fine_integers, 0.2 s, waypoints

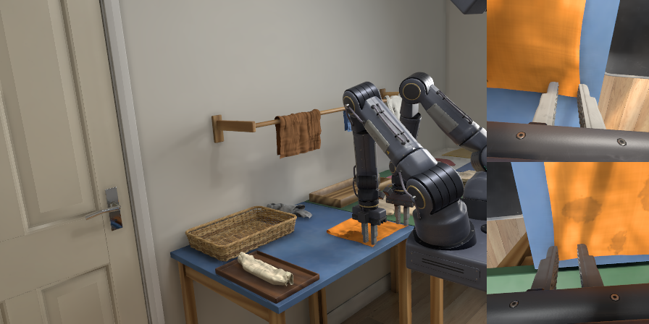R 368 -169 20, 0 0 -100, 100 0 0, 22. L 364 58 20, 0 0 -100, -100 0 0, 22. Base. Camera -456 1273 631, 76 -62 -20, -64 -76 -9
36810,-16943,2009,-22231,-22171,31,2200,36424,5754,1992,22142,-22245,34,2234,0,0,0

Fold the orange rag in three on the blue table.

36870,-17051,1404,-22243,-22180,21,2200,36404,5744,1362,22135,-22252,28,2234,2,6,0
